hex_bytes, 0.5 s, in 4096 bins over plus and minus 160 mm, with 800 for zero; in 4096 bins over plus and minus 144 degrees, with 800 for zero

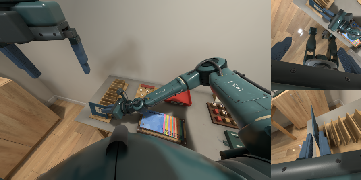R -165 433 264, -90 41 16, 27 21 94, 15. L -184 128 189, 0 100 0, 99 0 14, 110. Base. Head -8 47. Camera 528, 0 73 69, 100 0 0

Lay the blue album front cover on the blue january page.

8007FC80A800800800FFF800800800800800800000800800800800800
